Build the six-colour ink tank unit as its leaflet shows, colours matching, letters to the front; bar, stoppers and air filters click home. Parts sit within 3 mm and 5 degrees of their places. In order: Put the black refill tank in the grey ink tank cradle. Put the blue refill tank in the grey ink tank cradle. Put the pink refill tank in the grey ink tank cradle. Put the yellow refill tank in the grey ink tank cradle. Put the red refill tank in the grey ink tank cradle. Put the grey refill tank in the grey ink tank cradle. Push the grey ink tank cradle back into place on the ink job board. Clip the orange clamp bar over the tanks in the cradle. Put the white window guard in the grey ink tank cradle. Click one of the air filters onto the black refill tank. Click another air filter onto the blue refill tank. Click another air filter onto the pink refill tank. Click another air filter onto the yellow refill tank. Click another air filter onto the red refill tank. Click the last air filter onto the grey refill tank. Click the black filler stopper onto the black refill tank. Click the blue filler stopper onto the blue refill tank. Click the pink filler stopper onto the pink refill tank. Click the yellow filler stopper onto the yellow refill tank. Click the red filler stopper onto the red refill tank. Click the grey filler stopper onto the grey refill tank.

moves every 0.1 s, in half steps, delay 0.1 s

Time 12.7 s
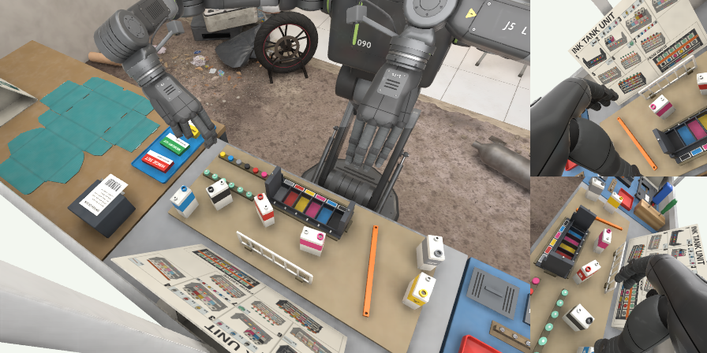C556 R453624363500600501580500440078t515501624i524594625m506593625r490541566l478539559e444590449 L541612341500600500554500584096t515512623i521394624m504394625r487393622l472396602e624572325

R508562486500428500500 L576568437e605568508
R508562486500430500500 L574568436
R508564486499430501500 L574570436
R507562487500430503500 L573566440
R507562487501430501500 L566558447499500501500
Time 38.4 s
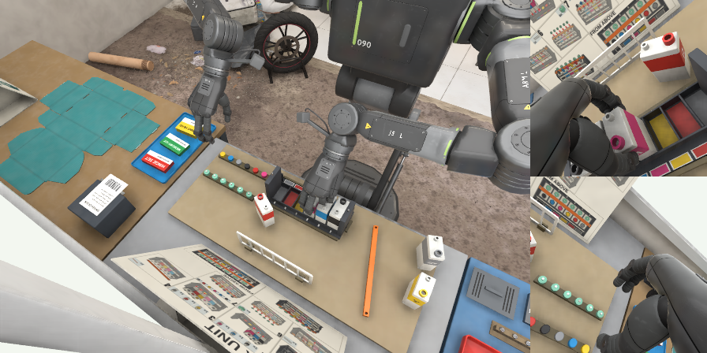C556 R460641384500600500447500415064t515507624i523586625m506587626r490540566l478539559e444588479 L519669346500600500555500584049t515486625i524422625m506422625r490457556l478458551e598604324

hold
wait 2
L503502500t501487498i499506499m500506499
R503498500 L503504500t500496500i500502500m500502500
Lt500501500i500499500m500499500
L503498500t500501500i500498500
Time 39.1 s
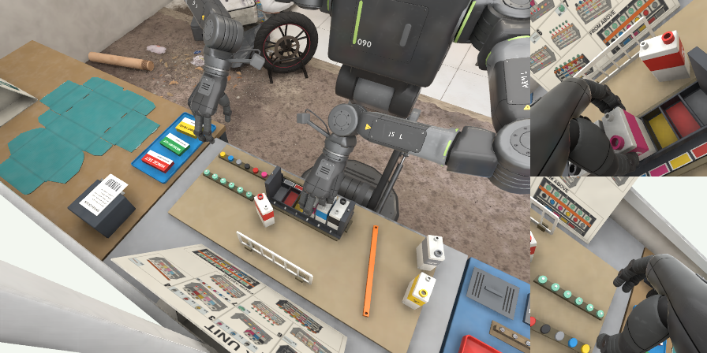C556 R460641384500600500447500415064t515507624i523586625m506587626r490540566l478539559e444587479 L519670345500600499555501584050t515487624i524421625m506422626r490457556l478458551e598605324

L503478500t500501500i500498500m500498500
L503450500t500502500i500498500m500498500
L510422493t500505500i500495500m500494500r500501501l500501501
L522408480t500510500i500490500m500489500r500500503l500502504e531446491
L549436450t500510500i500489500m500489500r500501504l500501503e569456487
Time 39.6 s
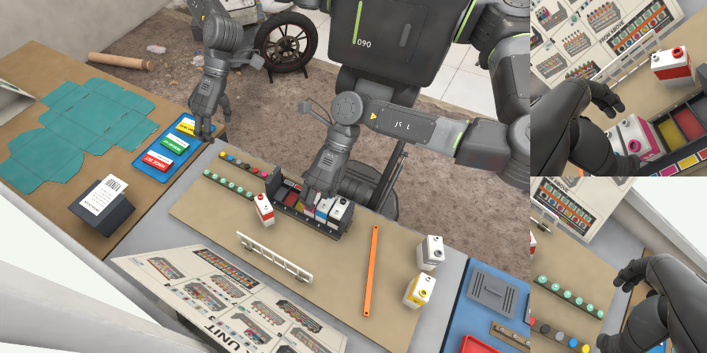C556 R460641384500600500447500415064t515507624i523586625m506587626r490540566l478539559e444587479 L520658344500600500555501584060t515491625i524416625m507416626r490458557l478459552e599600323

L574472424r501503504l501502503e606478486
L587498412r500502505l501501504e622498493
L587504409r500501505l501501504e617498503
L587504409l500499503
L587506409r500500502l500500502
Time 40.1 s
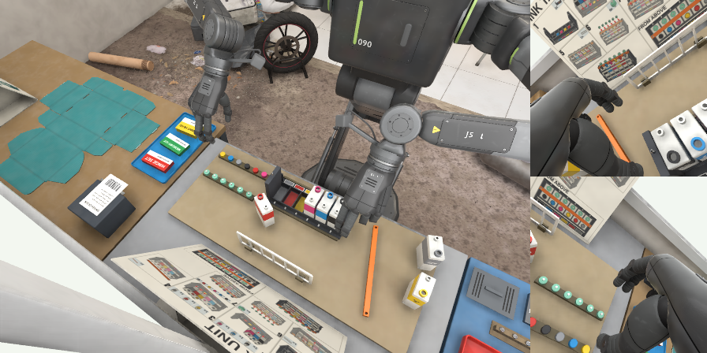C556 R460641384500600500447500415064t515507624i523586625m506587626r490540566l478539559e444587479 L539654324500600500555500584078t515500625i524407625m507407626r490460564l479461558e625594321

L587504409
L588504407r500500501e596500530
L587504409e581498532
L581506412500500500500e568502531
L572514424e551504525
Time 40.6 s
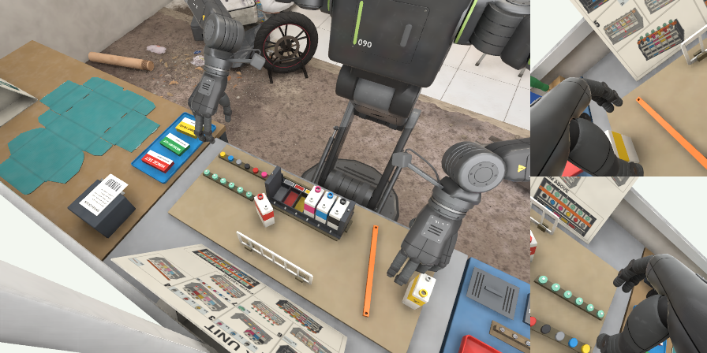C556 R460641384500600500447500415064t515507624i523586625m506587626r490540566l478539559e444588479 L562655300500600500555500584078t515500624i524407625m507407626r490460566l478461560e652595328

L555522444e531504517
L528524471e513504507
L510520490e501508501
L500512500
hold
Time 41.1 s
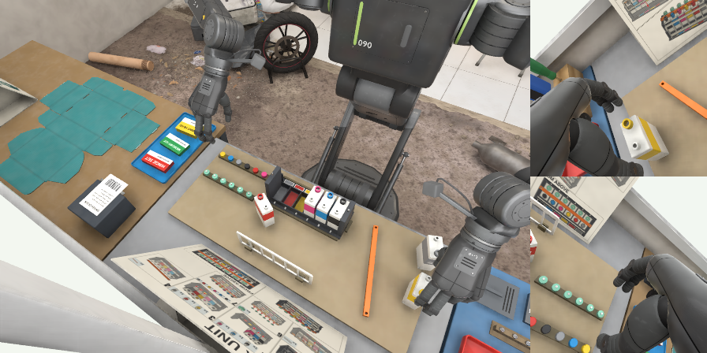C556 R460641384500600500447500415064t515507624i523586625m506587626r490540566l478539559e444588479 L571660289500600500555500584078t515500624i524407625m507407626r490460566l478461560e659596332

hold
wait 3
L499498501
hold
L499498501
hold
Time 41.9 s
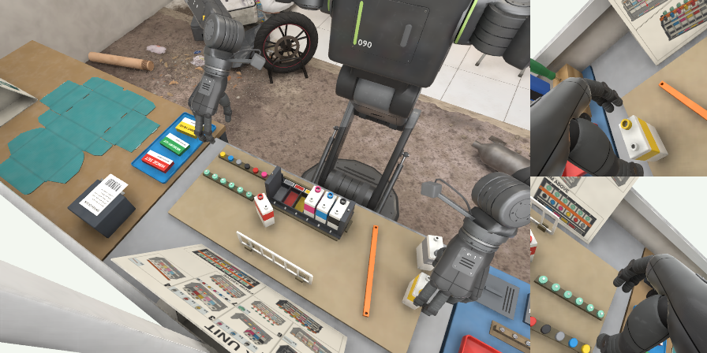C556 R460641384500600500447500415064t515507624i523586625m506587626r490540566l478539559e444588479 L571661290500600500555500584078t515500624i524407625m507407626r490460566l478461560e659597332

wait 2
L501512501t500495500i500506500m500505500
L501528501t500489500i500511500m500511500
L501540501t500489500i500512500m500512500
L499542501t500489500i500510500m500511500
L499534501t500497500i500505500m500505500
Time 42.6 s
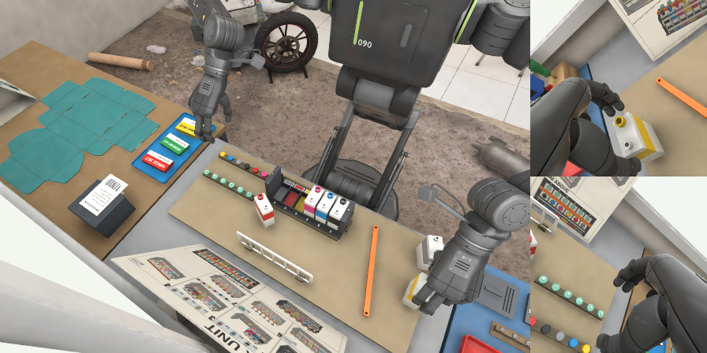C556 R460641384500600500447500415064t515507624i523586625m506587626r490540566l478539559e444588479 L571666290500600500555500584059t515491625i524417625m507417626r490460566l478461560e658598331

L501520501t500497500i500503500m500503500
L501508501t500494500i500504500m500504499
Lt502476496i499512498m499512497r500500497l501499498
Lt503462490i498519496m499519494
Lt503461489i498519496m499519494r500500497l501499497
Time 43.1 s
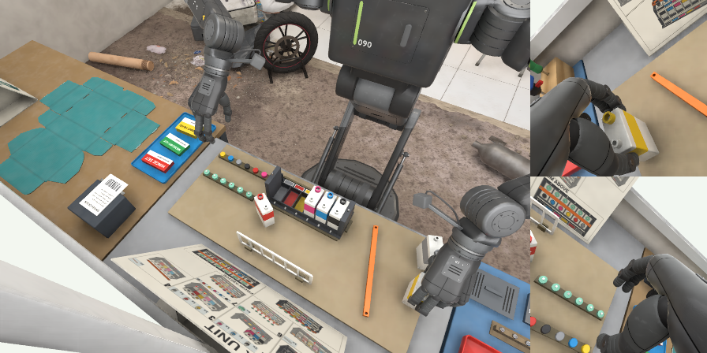C556 R460641384500600500447500415064t515507624i523586625m506587626r490540566l478539559e444588479 L570671290500600500555500584049t515486625i524422625m506422625r490460565l479461559e657600331

L501496501t503466491m500518495r500500497
L501476501t502472493i499516497m500516496l500500498
L501448499t502478496i499513498m500513497r500500497l500500498
L500414500t501484498i499509499m500509498l500500498
L497394503500504500500t501488499i499507500m500507499r500499497l500499498e511462506
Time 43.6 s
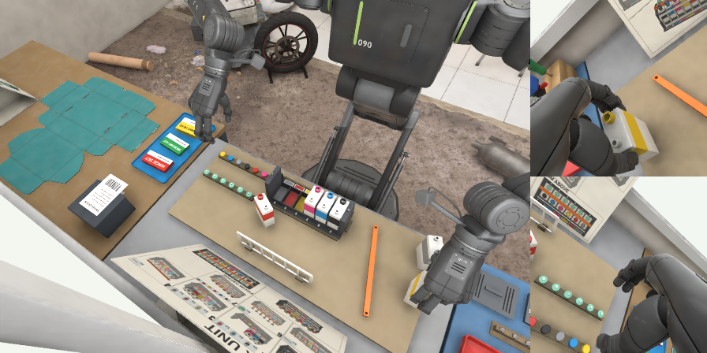C556 R460641384500600500447500415064t515507624i523586625m506587626r490540566l478539559e444588479 L571666290500600500555500584048t515486624i524423625m507423625r490460561l479460555e658599331

L487394513500518500500t501491499i500505500m500505499l500499498e507458504
L478408526500536500500t501492499i500504499m500504499r500499498l500499498e503468503
L465444538500556500500r500499499
L457480547500568500500t500488499i499505499m499506499
L451496550500574500500t501482497i499508499m499508498r500499499
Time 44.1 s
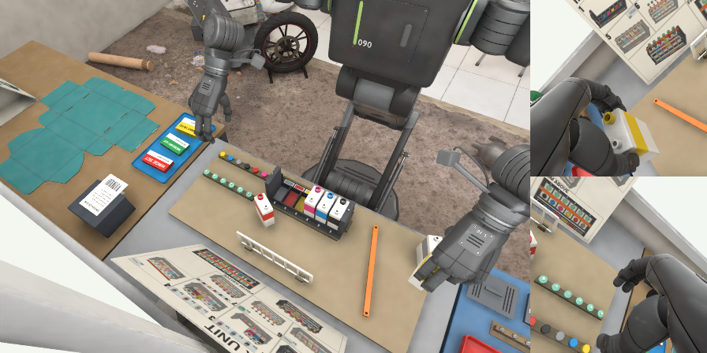C556 R460641384500600500447500415064t515507624i523586625m506587626r490540566l478539559e444588479 L567644293500600499569500572050t515488624i524423625m507423625r490459558l478459552e660591332

L451500550500576500500t501475496i499511499m499511498
L450498551501576501500r499499499l500499499
L451498550501576501500t501478496
L452498551500576500500t501481497i499511498
L451498553500576500500t501483498i499509499m500509498e435504475
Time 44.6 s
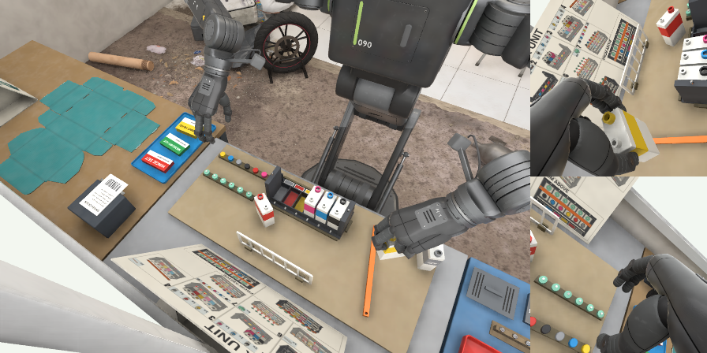C556 R460641384500600500447500415064t515507624i523586625m506587626r490540566l478539559e444588479 L553643308500600500600500506048t515486624i524423626m506423626r490457556l478458551e652593328

L451498553500576500500t501485498i499508499m500508498
L451498550500576500500t501487498i499507499m500507498r500499499
L452500551500576500500t501487499
L452498551500576500500t501488499i500506499m500506499
L452496551500576500500t501485498i500507499m500507498e400504491
